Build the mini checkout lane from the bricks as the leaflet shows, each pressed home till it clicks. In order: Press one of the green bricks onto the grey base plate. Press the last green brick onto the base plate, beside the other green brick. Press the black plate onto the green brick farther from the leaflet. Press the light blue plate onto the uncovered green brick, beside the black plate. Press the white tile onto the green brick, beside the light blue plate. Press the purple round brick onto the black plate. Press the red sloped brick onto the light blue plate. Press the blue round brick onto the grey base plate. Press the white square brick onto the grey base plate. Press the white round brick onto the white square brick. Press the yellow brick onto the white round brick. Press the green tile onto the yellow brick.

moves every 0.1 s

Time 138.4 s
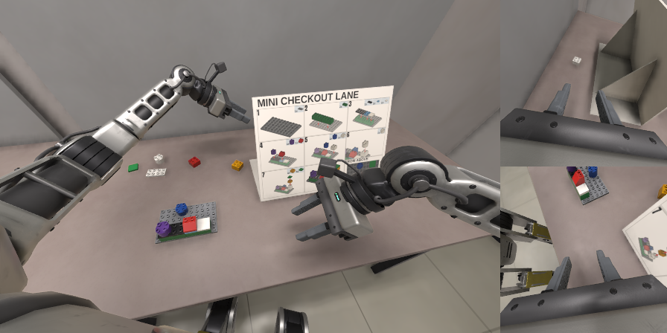C546 R529589290441581501502501600048e622554249 L498573379578559520525500403048e424557305

L475500501500496500500 B498500477
L475501501500496500500 B498500477
L474500500500495500500 B498500476
R501500500 L474499499500495500500 B498500476
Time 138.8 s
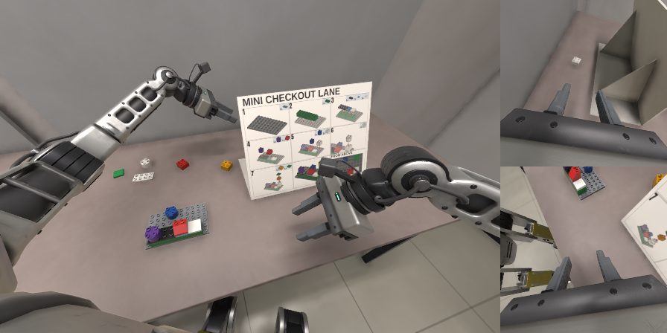C546 R529589290441581501502501600048e621554250 L488573380577559525531500405048e417557302

L473500499500495500500 B498500476
L473500499500495500500 B498500476
L473500498499495500500 B499500476
L473500498500496500500 B499500476
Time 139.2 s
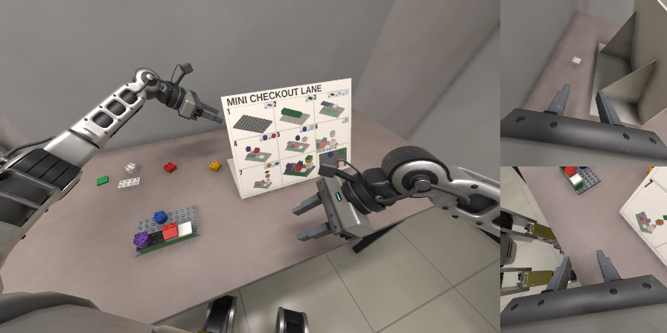C546 R529589290441581501502500600048e621554250 L476573379575559531538500408048e409557297

L473501497500496500500 B498500477
R499500500 L474500496500495500500 B498500478
L474500496500495500500 B498500478
L475500496500496500500 B498500478
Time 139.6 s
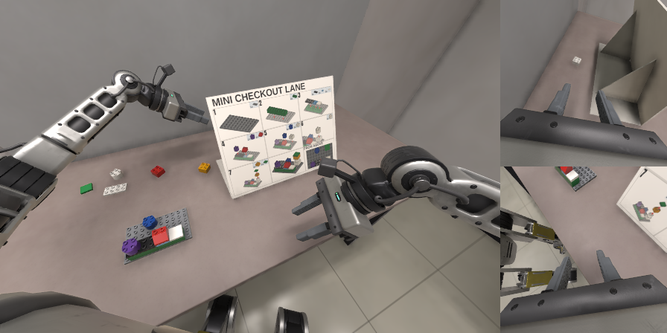C546 R529589290441581501502501600048e621554250 L464573377572559536545500411048e401556291

R499500500 L476500496500496500500 B498500479
L477500495500496500500 B498500480
R499500500 L477500495500496500500 B498500481
R499500500 L478500495500496500500 B499500483
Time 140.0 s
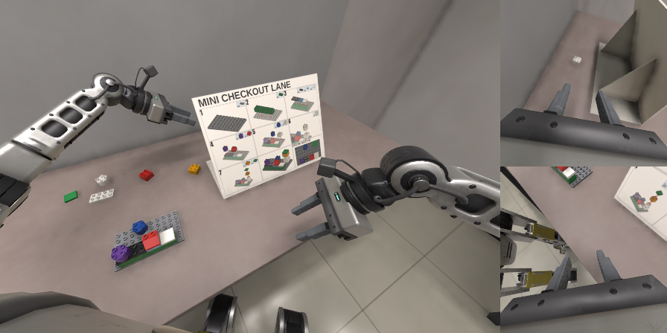C546 R529589290441581501502501600048e621554250 L454573375570559541550500413048e395555285

R498500501500499500500 L479500495500496500500 B499500484
L480500495500496500500 B499500485
R499500500 L483500494500497500500 B499500486
R499500500 L484500495500497500500 B499500487
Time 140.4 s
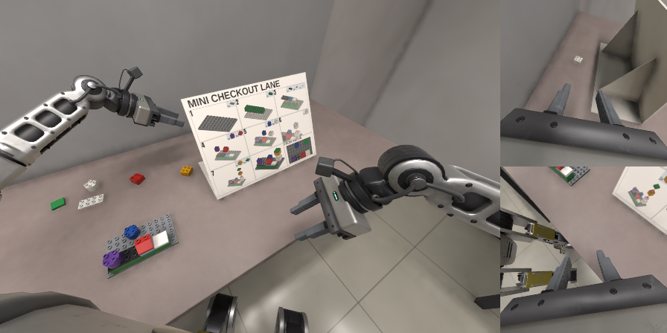C546 R528589290441581500501500600048e621555251 L445573373567559545555500417048e390553280

R499500501500499500500 L485500496500497500500 B499500488
R499500501 L486500495499497500500 B499500490
R498500501 L488500495500498500500 B499500492
L489500496500498500500 B499500493
